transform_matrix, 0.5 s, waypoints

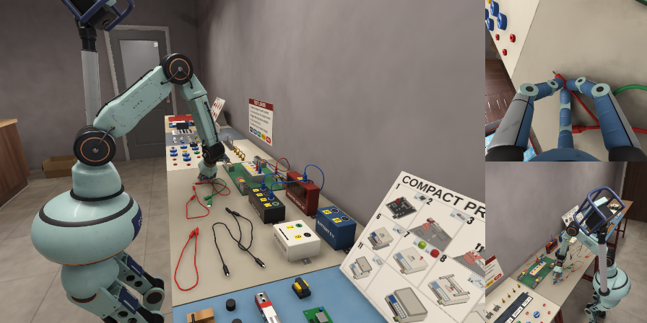R 362 271 14, -10 68 -73, 11 -72 -68, 6, tips 0 -13 147, 9 4 145, -9 4 145. Base. Camera 236 -915 499, 25 91 -33, 96 -27 -1
matrix: 0.989 0.106 -0.102 0.362 0.147 -0.721 0.677 0.271 -0.001 -0.684 -0.729 0.014; gripper: 0.006; thumb: 0.000 -0.013 0.147; index: 0.009 0.004 0.145; middle: -0.009 0.004 0.145
base: 0.000 0.000 0.000

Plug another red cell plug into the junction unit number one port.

matrix: 0.989 0.111 -0.102 0.362 0.150 -0.720 0.677 0.271 0.002 -0.685 -0.729 0.041; gripper: 0.000; thumb: 0.000 -0.012 0.147; index: 0.005 0.004 0.143; middle: -0.005 0.004 0.143
